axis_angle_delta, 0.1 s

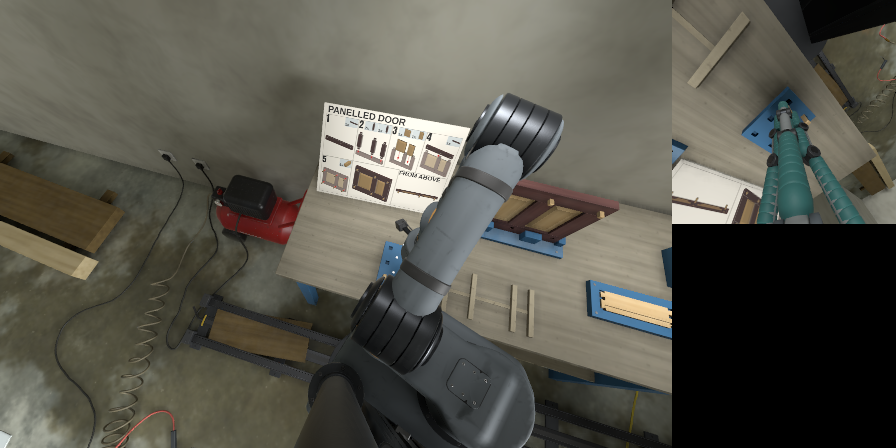R 275 151 889, -11 -4 -99, -94 -31 11, 12. Base. Camera -12 203 1718, 33 23 -91, 57 -82 0

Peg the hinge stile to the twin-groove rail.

position: 3.1 -2.6 0.7; rotation: 0.22 -0.94 0.27 5.6; gripper: 0.0
base: 0.0 0.0 0.0
